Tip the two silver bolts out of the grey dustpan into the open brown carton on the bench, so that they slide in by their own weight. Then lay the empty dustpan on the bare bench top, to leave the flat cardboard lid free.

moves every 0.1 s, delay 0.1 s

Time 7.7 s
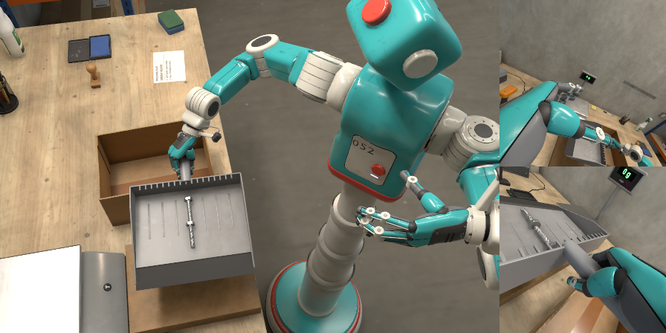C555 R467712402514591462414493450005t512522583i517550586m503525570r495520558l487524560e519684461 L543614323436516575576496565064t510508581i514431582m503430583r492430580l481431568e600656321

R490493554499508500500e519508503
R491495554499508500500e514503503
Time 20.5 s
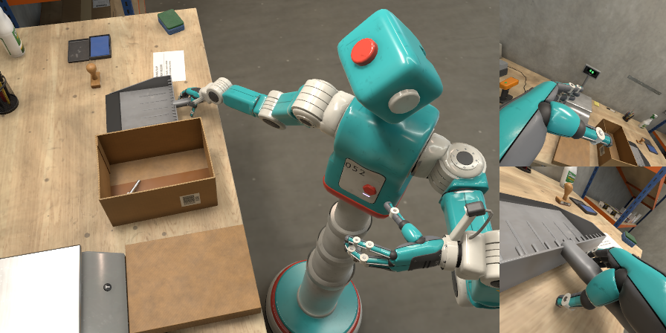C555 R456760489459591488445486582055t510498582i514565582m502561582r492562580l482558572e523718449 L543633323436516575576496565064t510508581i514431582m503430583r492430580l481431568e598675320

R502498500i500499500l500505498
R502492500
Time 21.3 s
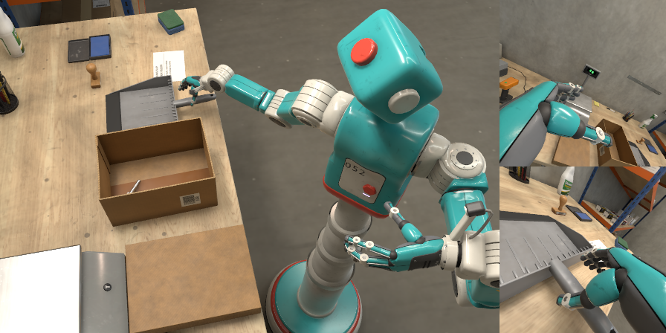C555 R459744489459590488445486582054t510499582i514563583m502563583r492564580l482563571e529718451 L543633323436516575576496565064t510508581i514431582m503430583r492430580l481431568e598675320

R516463503
R514471503
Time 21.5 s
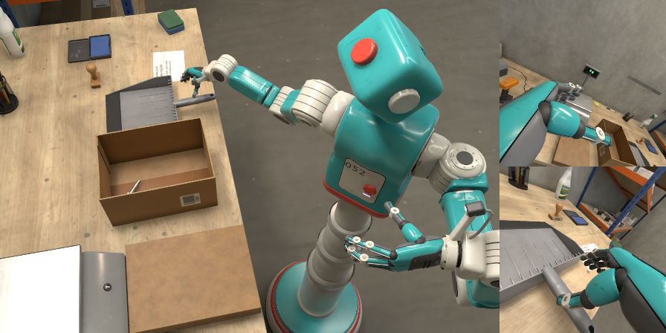C555 R461738489459590488445486582054t510499582i514563583m502563583r492564580l482563571e531718452 L543633323436516575576496565064t510508581i514431582m503430583r492430580l481431568e598675320

R511480503
R506490502
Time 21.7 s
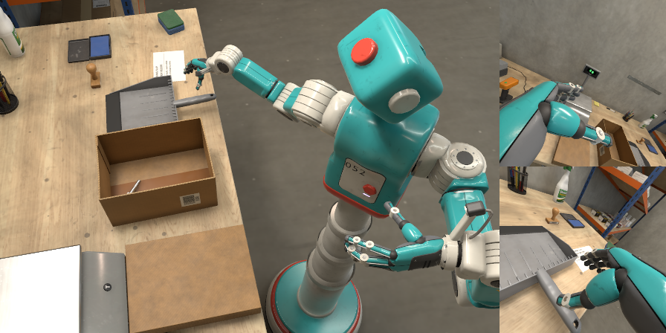C555 R464731490459590488445486582054t510499582i514563583m502563583r492564580l482563571e534716454 L543633323436516575576496565064t510508581i514431582m503430583r492430580l481431568e598675320

hold
R501500500
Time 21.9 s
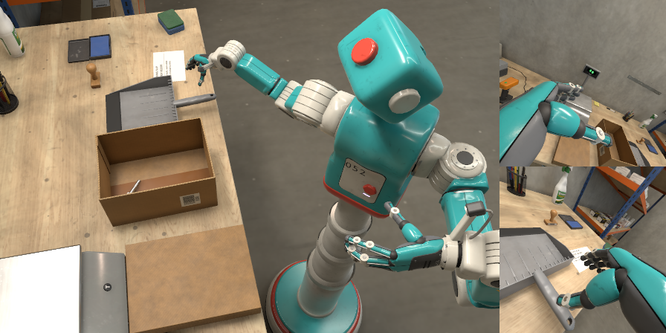C555 R465729490459590488445486582054t510499582i514563583m502563583r492564580l482563571e534716455 L543633323436516575576496565064t510508581i514431582m503430583r492430580l481431568e598675320

hold
hold
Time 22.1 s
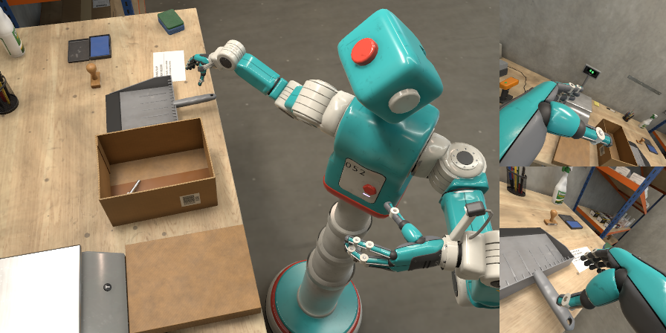C555 R465729490459590488445486582054t510499582i514563583m502563583r492564580l482563571e534716455 L543633323436516575576496565064t510508581i514431582m503430583r492430580l481431568e598675320

hold
hold
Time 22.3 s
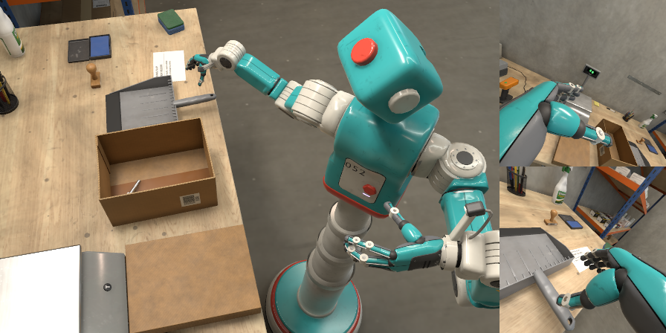C555 R465729490459590488445486582054t510499582i514563583m502563583r492564580l482563571e534716455 L543633323436516575576496565064t510508581i514431582m503430583r492430580l481431568e598675320

hold
hold
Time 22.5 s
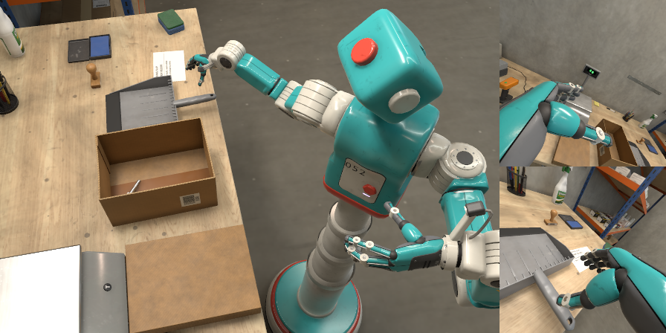C555 R465729490459590488445486582054t510499582i514563583m502563583r492564580l482563571e534716455 L543633323436516575576496565064t510508581i514431582m503430583r492430580l481431568e598675320

hold
hold
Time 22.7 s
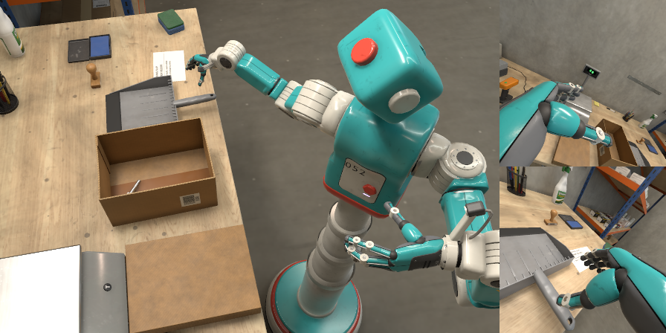C555 R465729490459590488445486582054t510499582i514563583m502563583r492564580l482563571e534716455 L543633323436516575576496565064t510508581i514431582m503430583r492430580l481431568e598675320

hold
hold
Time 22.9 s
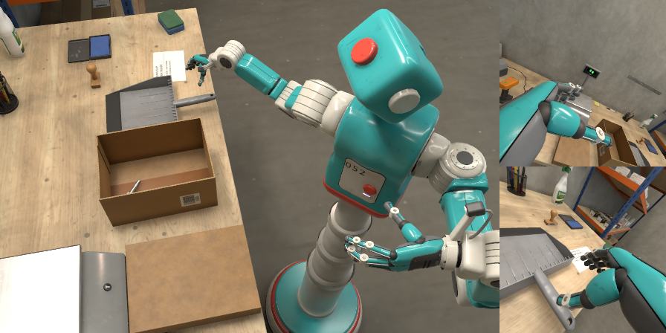C555 R465729490459590488445486582054t510499582i514563583m502563583r492564580l482563571e534716455 L543633323436516575576496565064t510508581i514431582m503430583r492430580l481431568e598675320

hold
hold
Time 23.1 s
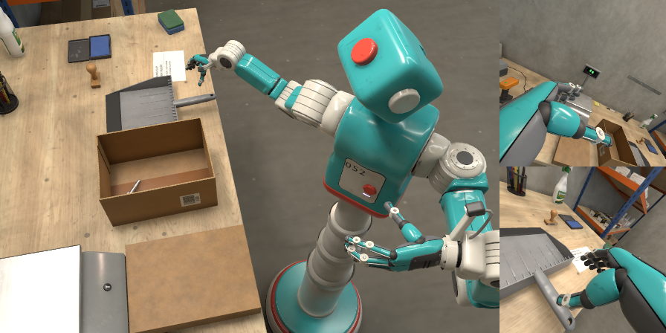C555 R465729490459590488445486582054t510499582i514563583m502563583r492564580l482563571e534716455 L543633323436516575576496565064t510508581i514431582m503430583r492430580l481431568e598675320

hold
hold
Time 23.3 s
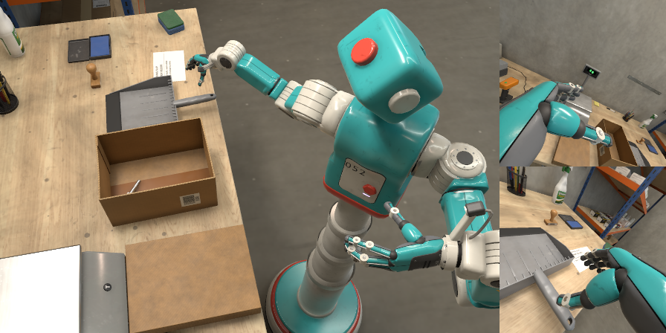C555 R465729490459590488445486582054t510499582i514563583m502563583r492564580l482563571e534716455 L543633323436516575576496565064t510508581i514431582m503430583r492430580l481431568e598675320

done
